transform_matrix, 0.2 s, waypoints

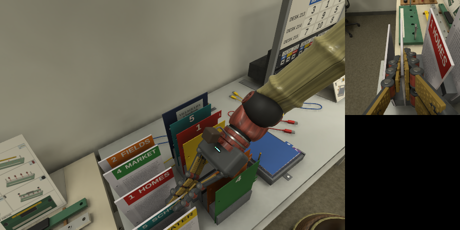R 471 627 220, 7 85 -52, 100 -8 0, 3. Base. Camera 304 688 630, 67 -36 -65, -58 -80 -15
matrix: 0.039 0.997 0.067 0.471 0.516 -0.078 0.853 0.627 0.856 0.002 -0.518 0.220; gripper: 0.003
base: 0.000 0.000 0.000

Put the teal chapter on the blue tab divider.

matrix: 0.043 0.997 0.064 0.474 0.520 -0.077 0.851 0.615 0.853 -0.004 -0.522 0.296; gripper: 0.000
base: 0.000 -0.001 0.000
